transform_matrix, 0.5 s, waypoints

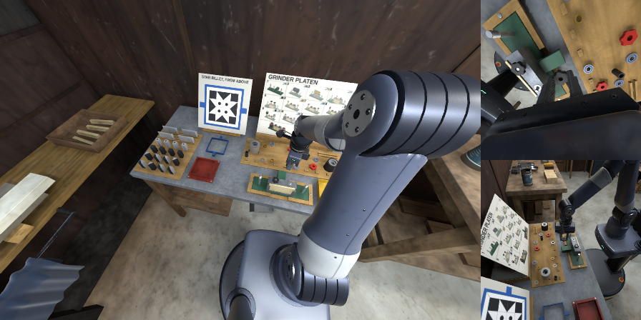R 451 45 118, 1 0 -100, 98 -19 0, 26. Base. Camera 12 170 703, 57 13 -81, 22 -97 0
matrix: 0.186 0.982 0.005 0.451 0.983 -0.186 0.003 0.045 0.004 0.005 -1.000 0.118; gripper: 0.026
base: 0.000 0.000 0.000

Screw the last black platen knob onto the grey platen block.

matrix: -0.451 0.893 0.000 0.380 0.893 0.451 0.002 0.033 0.002 0.001 -1.000 0.146; gripper: 0.019
